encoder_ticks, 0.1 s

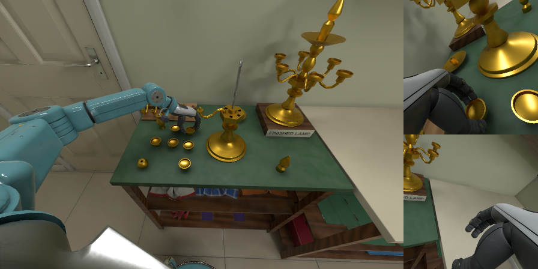R joints 126 76 -83 127 80 -95 75, 454 -332 295, 5 12 -99, 91 -41 0, 52, tips 15 13 124, 24 80 125, 6 80 125. L joints 67 57 -63 90 83 -50 -9, 577 283 30, -3 -8 -100, -82 58 -2, 37, tips 16 -21 124, 24 -73 125, 7 -72 125. Torso joints 234. Base. Camera 171 34 489, 63 30 -72, 43 -90 0
3482,2910,1102,3496,2954,968,2903,52,15,13,124,24,80,125,6,80,125,2812,2701,1332,3073,2988,1477,1948,37,16,-21,124,24,-73,125,7,-72,125,234,0,0,2048

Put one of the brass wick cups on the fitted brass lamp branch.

3482,2910,1102,3496,2954,968,2903,52,15,13,124,24,81,125,6,80,125,2812,2701,1332,3073,2989,1476,1948,22,16,-35,121,23,-66,124,7,-64,123,234,0,0,2048
